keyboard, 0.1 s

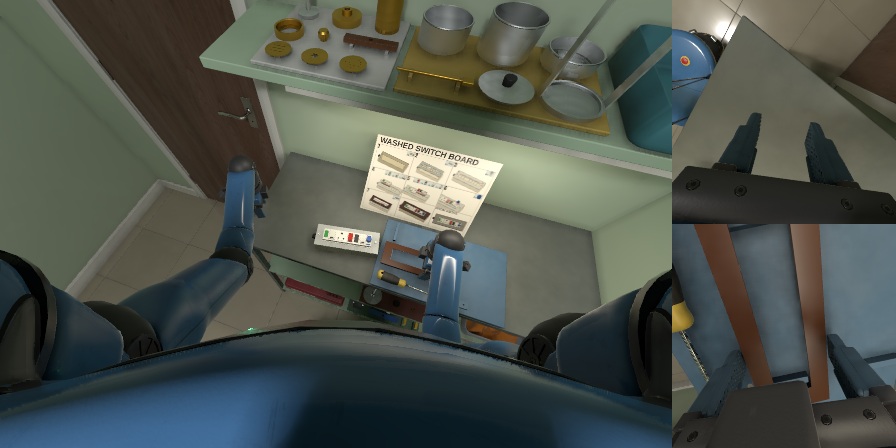R 319 876 305, 2 100 8, 32 -8 94, 94. L -276 809 497, 0 100 0, -12 0 99, 50. Base. Camera 1752, 0 88 47, 100 0 0

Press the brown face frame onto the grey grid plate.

R> w1
